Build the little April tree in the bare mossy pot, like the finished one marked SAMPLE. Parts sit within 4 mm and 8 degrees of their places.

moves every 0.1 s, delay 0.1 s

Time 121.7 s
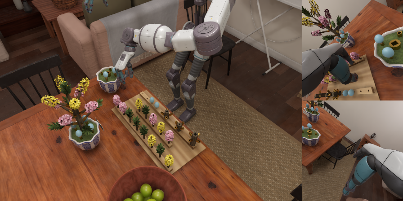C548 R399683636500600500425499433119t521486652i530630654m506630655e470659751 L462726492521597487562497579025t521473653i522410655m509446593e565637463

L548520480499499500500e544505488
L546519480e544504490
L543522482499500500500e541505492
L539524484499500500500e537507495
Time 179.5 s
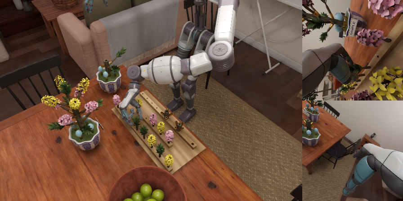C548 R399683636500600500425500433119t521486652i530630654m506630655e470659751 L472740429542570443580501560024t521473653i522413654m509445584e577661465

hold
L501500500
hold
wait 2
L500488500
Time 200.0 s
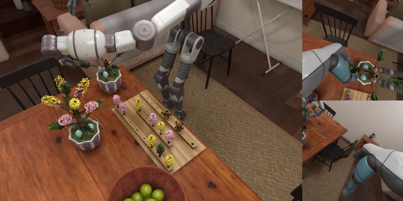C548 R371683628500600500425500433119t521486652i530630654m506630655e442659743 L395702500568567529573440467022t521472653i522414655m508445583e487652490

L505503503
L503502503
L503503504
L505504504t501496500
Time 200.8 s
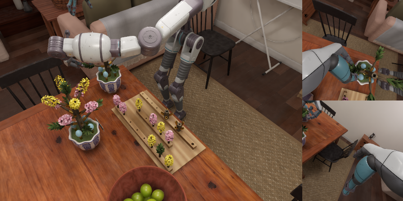C548 R371683628500600500425500433119t521486652i530630654m506630655e442659743 L400705503568567529573440467022t522472654i522414655m508445583e493656486

hold
Lt500495499i501507499
hold
hold
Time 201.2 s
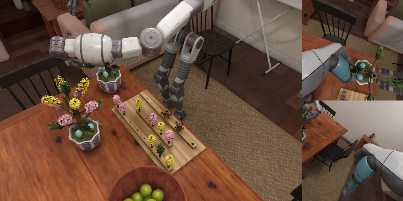C548 R371683628500600500425500433119t521486652i530630654m506630655e442659743 L400706504568567530573440467021t522471653i522415655m508445583e494657486

Lt500496499i500504499
Lt500499500i500501500
Lt500501500i500499500
Li500499500
Lt500501500i500499500
Lt500501500i500499500
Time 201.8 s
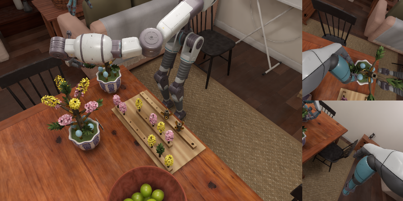C548 R371683628500600500425500433119t521486652i530630654m506630655e442659743 L400706504568567530573441467024t522473653i522413655m508445583e494657486

Lt500504500i499497500
Lt500505500i499494500m500501503
Lm500501506
Lt500501500i500498500m500500507
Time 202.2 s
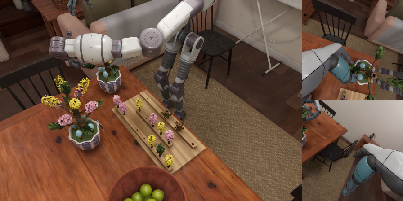C548 R371683628500600500425500433119t521486652i530630654m506630655e442659743 L401706504568567530573441467030t522477653i522408655m508446585e494657486

Lt500499500m500500506
hold
L499499499t500501500i500500499m500500504
L490492492500499500500t500501500i500499500m500499504
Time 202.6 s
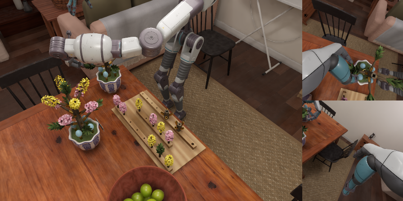C548 R371683628500600500425500433119t521486652i530630654m506630655e442659743 L400706503568567530573441467030t522477653i522407655m509446591e493656486

L484484483499498501500i500499500
L487479472497497503500m500500501
L500483462495495504500m500500499
L521492460494493505500
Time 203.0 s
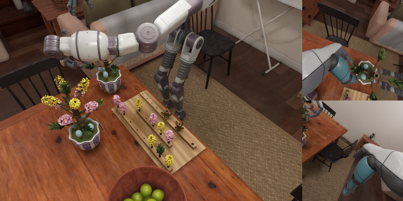C548 R371683628500600500425500433119t521486652i530630654m506630655e442659743 L395699495565570530576441472031t522477653i522406655m509445594e491649486

L539500463494492506500m500500499e557512452
L549506469494492506500e569516451
L552508474494492506500e571516458
L552511478494491506500e572516465
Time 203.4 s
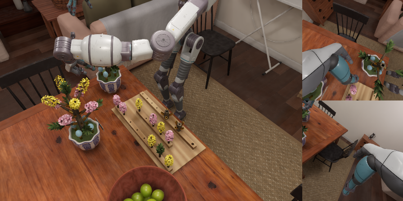C548 R372683627500600500426499433119t521486652i530630654m506630655e442659743 L412700480555578530583446486031t522478653i522406655m509445593e518655467

L551513480493490507500
L551514481493490507500
L552515481493490507500
L553515482493490507500
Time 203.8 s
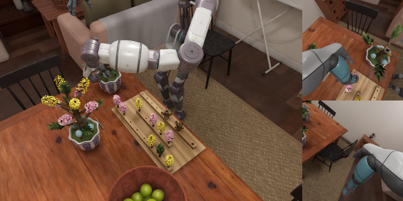C548 R371683628500600499425499433119t521486652i530630654m506630655e442659743 L433705472542586527589455504031t522478653i522406655m509445593e549661457

L553515483493490507500
L552516484493490507500e572499494
L552517485493489506500e571495498
L552517485493489507500e570493502
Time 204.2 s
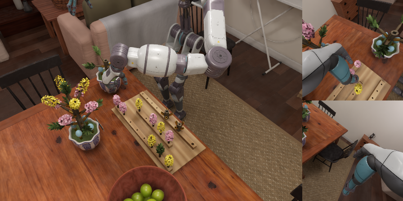C548 R372683628500600500425499433119t521486652i530630654m506630655e442659743 L455712465529593522591466523031t522478653i522406655m509445593e581661455

L552519486493490507500e569491505
L553520486493490507500
L552519486493490507500
L552519487493491506500
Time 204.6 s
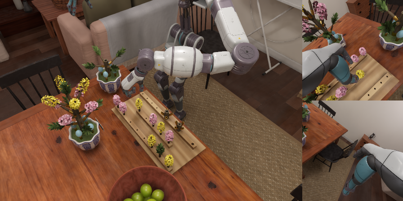C548 R371683628500600500425499433119t521486652i530630654m506630655e442659743 L477720458516598515589479540031t522478653i522406655m509445593e610656459

L551520488493491506500
L551522488494491506500
L551523488494492506500
L549524488494493505500
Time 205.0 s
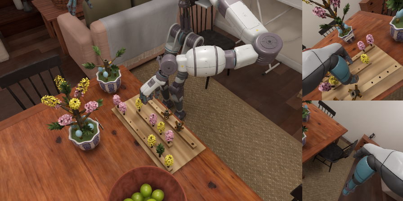C548 R371683628500600500425499433119t521486652i530630654m506630655e442659743 L498729453506600506585492553031t522478653i522406655m509445593e632645466

L544523490495494504500
L532521493497495503500
L520517496498497502500
L509510498499498501500
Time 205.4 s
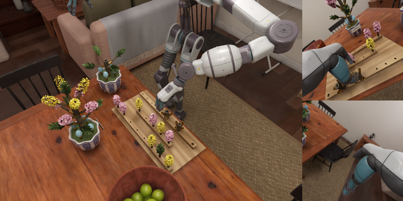C548 R372683628500600500425499433119t521486652i530630654m506630655e442659743 L515738450500600500580500559031t521478653i522406655m509445593e642637470

hold
hold
hold
L500509500499500500500
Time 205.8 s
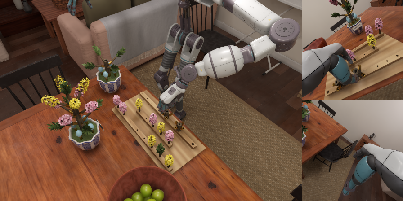C548 R371683628500600500425500433119t521486652i530630654m506630655e442659743 L516740449499600500580501560031t521478653i522406655m509445593e642637471

L500518500499500499500
L500524500
L500522499
L500519501
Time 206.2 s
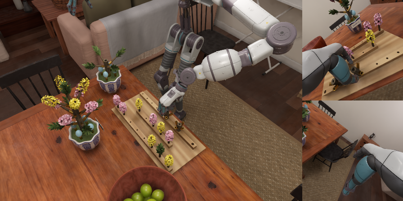C548 R371683628500600500425500433119t521486652i530630654m506630655e442659743 L516748449500600499580501560031t521478653i522406655m509445593e640642470

L500514500
L500508500
hold
L500500500
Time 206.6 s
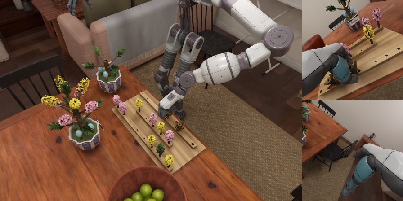C548 R371683628500600500425500433119t521486652i530630654m506630655e442659743 L516752449500600499580501560031t521478653i522406655m509445593e639645470

Lt500498500i500503500
Lt500495500i500506500
Lt500495500i501506500
Lt500495500i501506500
Lt500496500i501506500
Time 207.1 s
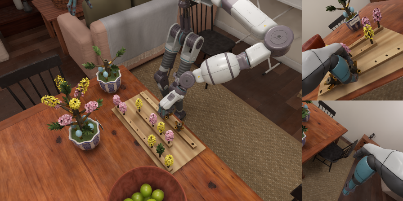C548 R371683628500600500425500433119t521486652i530630654m506630655e442659743 L516752449500600499580501560023t522473653i523413655m509446593e639645470

Lt500496500i500506500
Lt499495500i500506500
Lt499495500i500506500
Lt500495500i501506500
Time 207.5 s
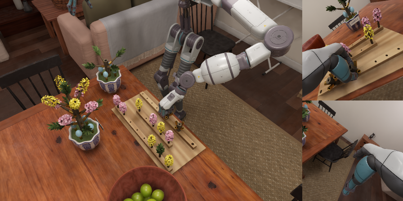C548 R371683628500600500425500433119t521486652i530630654m506630655e442659743 L516752449500600499580501560014t521467654i523420655m509446593e639645470

Lt500498500i500504500
Lt501497499i501504499m500500499
Lt501494498i501507498m500501496
Lt501493498
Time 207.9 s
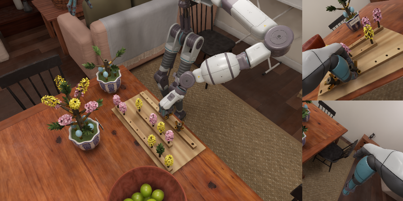C548 R371683628500600500425500433119t521486652i530630654m506630655e442659743 L516752449500600499580501560012t521466653i524422655m509446592e639645470

Lt501492498i501507498m500500496
Lt501494499i501505499m500500496
Lt500495499m500500496
Lm500500497
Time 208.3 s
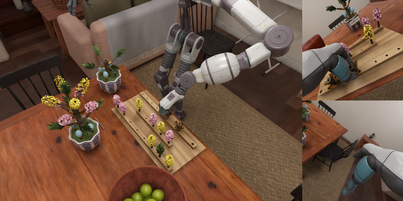C548 R371683628500600500425500433119t521486652i530630654m506630655e442659743 L516752449500600499580501560011t521466653i524422655m509446586e639645470

L500498500
L500488500
L499475501
L495464506
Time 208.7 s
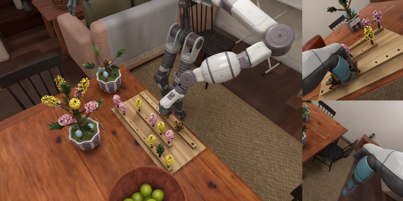C548 R371683628500600500425500433119t521486652i530630654m506630655e442659743 L516747449500600499580501560011t521466653i524422655m509446585e640642470

L490460511
L482459520500499500500t501495499
L475462528t501494499i500506498
L470465532t501493499i500507498m500499498e484509491
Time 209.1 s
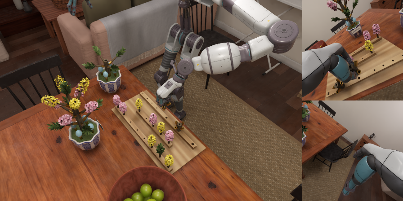C548 R372683628500600500425500433119t521486652i530630654m506630655e442659743 L509730457499600498579502561011t521466653i524422655m509446585e640640469

L468468534501500500500t501492499i501508498m500499497e478516490
L466470535m500500497e473523489
L466473536501499500500m500500497
L465474536m500499497
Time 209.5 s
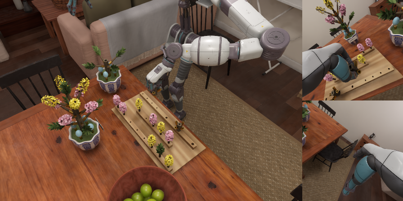C548 R372683628500600500425500433119t521486652i530630654m506630655e442659743 L495717472499600499579501562011t521466653i523423655m509445581e628649465

L464474536
L464477537
L463478536e443529491
L462478536500499500500e438526493
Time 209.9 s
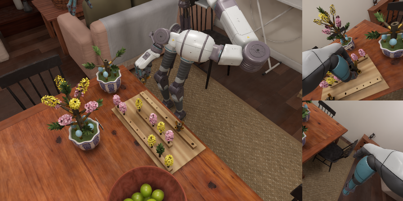C548 R372683628500600500425500433119t521486652i530630654m506630655e442659743 L479707487499600500578501562012t521466653i523423655m509444579e608662460

L461479536e434524496
L461481537e431522499
L460482536e429519502
L459481535500500500500e429515505
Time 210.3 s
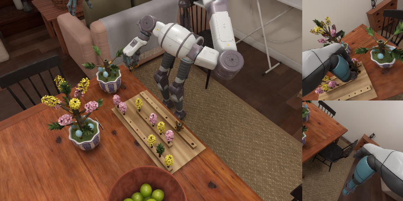C548 R371683628500600500425500433119t521486652i530630654m506630655e442659743 L462699502499600500577501563012t521466653i523423655m509444579e579671459

L458482534e430511509
L457484533500499500500e431508512
L456486531e434504515
L454489527e439502516
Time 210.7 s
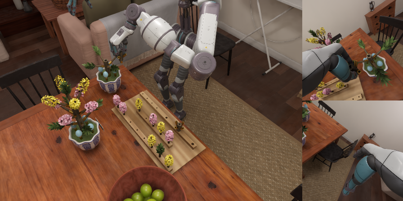C548 R371683628500600500425500433119t521486652i530630654m506630655e442659743 L443692516499600501577501564012t521466653i523423655m509444579e549675463

L453491522e446499517
L459497512e461499514
L468500502500499501500e477498509
L481504495e491500504
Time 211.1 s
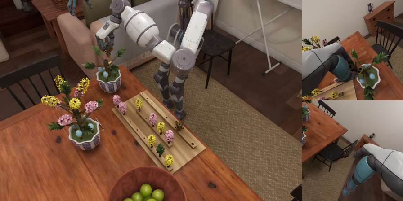C548 R371683628500600500425500433119t521486652i530630654m506630655e442659743 L426690521499600501576500565012t521466654i523423655m509444579e531674469

L490504493e499501500
Lt501493498i501507498
Lt501495499i500505499m500501501
L500499500t501496499m500501503
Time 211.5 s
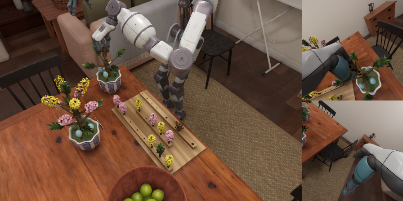C548 R372683628500600500425500433119t521486652i530630654m506630655e442659743 L423691520498600501576501565012t521466653i523422655m509444579e530674469

Lt501495499m500501504
L500501500i501505499m500500504
L500504500
L499507500
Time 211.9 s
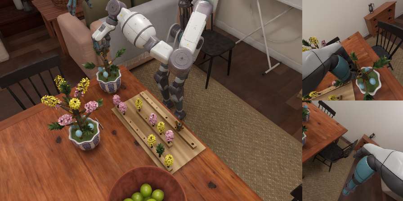C548 R371683628500600500425500433119t521486652i530630654m506630655e442659743 L423692520498600501576501565012t521466653i524422655m509445584e530675469

L499507500501500500500
L500506500
L500505500
L500506500
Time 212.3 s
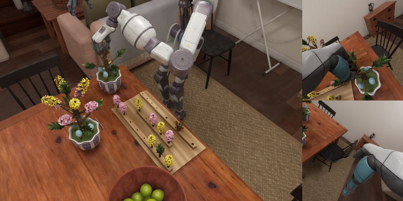C548 R371683628500600500425500433119t521486652i530630654m506630655e442659743 L423694520498600501576500565012t521466653i524422656m509445584e531676470

L500508500
L500510500
L500511500
L500510500
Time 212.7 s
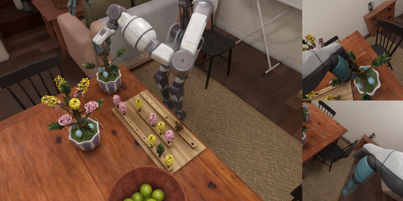C548 R371683628500600500425500433119t521486652i530630654m506630655e442659743 L423698520498600501576500565012t521466653i524422656m509445584e533678470

hold
hold
L500501500
hold
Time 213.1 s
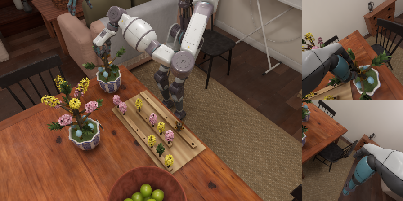C548 R372683628500600500425500433119t521486652i530630654m506630655e442659743 L423700520498600501576501565012t521466653i523422655m509445584e533679471

Lt501497500i500504499m500500501
Lt500499500i500501500
Lt500500499i500499500m500500499
Lt500501500m500500499
Lt500501500i500499500
Lt500501500i500499500
Lt500503500i499497500
Lt500507500i499492500m500500502
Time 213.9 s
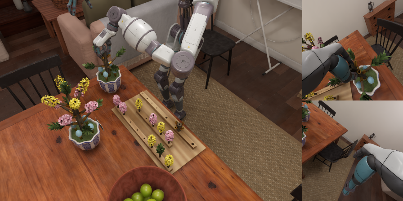C548 R371683628500600500425500433119t521486652i530630654m506630655e442659743 L423700520498600501576500565016t521468653i523420656m509445584e533679471

Lt500505500i499493499m500502504
Lt500501500m500501506
Li500499500m500500506
Lt501497500m500500503
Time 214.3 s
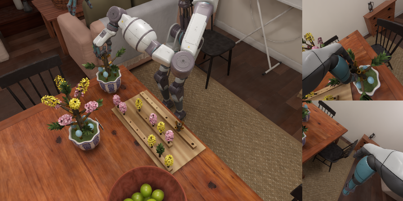C548 R371683628500600500425500433119t521486652i530630654m506630655e442659743 L423700520498600501576500565022t521472653i522413655m509446590e533679471

L501498500500501500500t500501500i499499500m500499503
L501486499t500505500i499495500
L504473495499501499500t500508500i499492500e496483493
L515473482496504498500t500507500i499493500e510478484
